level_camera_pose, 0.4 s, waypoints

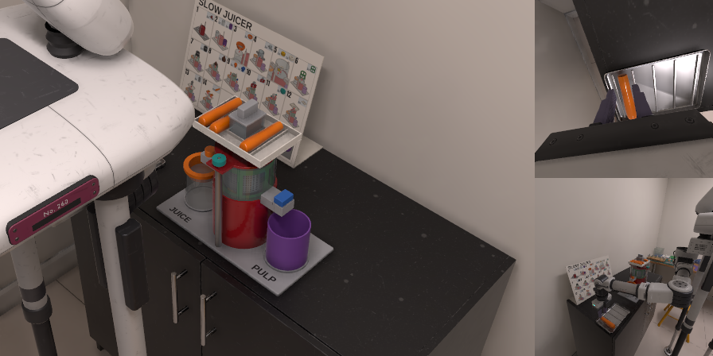R -331 1206 1572, 1 100 0, 74 0 -67, 29. Base. Camera 1267, 3 66 75, 100 -5 0
R417801643501600500574500433029 B500500500

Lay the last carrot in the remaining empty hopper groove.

R417811643500600500574500433029
